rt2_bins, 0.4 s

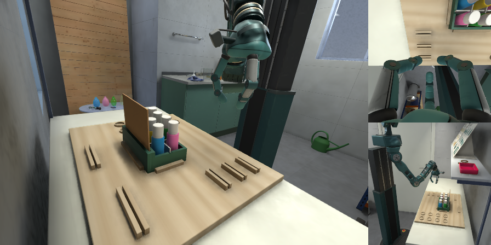R 307 382 1076, 1 -1 -100, -18 -98 1, 38, tips 0 -27 152, 24 14 153, -24 14 152. Base. Camera 536 728 1158, -27 -89 -35, -96 27 8

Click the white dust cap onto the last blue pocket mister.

0 121 137 122 128 128 128 193 128 128 128 128 128 128 128 128 128 128 128 128
